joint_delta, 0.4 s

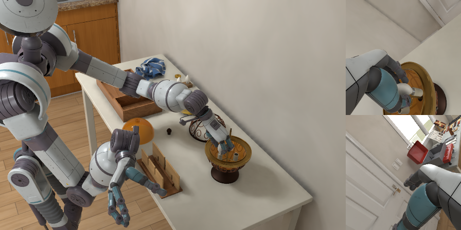R joints 30 -1 22 133 -63 -81 101, 489 -588 479, 69 -68 -25, -70 -72 0, 119, tips 21 -14 152, 30 130 154, 6 130 155. L joints 57 21 -50 90 30 -71 -3, 793 11 189, 25 25 -94, -71 71 0, 27, tips 21 -34 153, 33 -81 154, 8 -83 154. Torso joints 562. Base. Camera 558 -1369 1379, 1 80 -59, 100 1 2

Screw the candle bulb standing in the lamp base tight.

R500499499501499500500500 L495423505470287336765482t501486497i499505499m501507498 B500500500
